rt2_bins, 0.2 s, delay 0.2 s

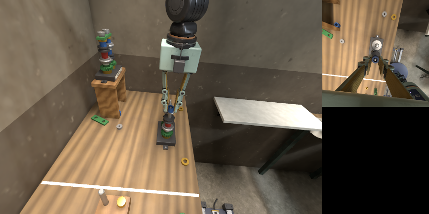R 688 193 210, 0 0 -100, -48 -87 0, 26. Base. Camera 301 462 566, 68 -39 -62, -44 -89 8

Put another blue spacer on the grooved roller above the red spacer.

0 128 128 120 128 127 128 195 128 128 128
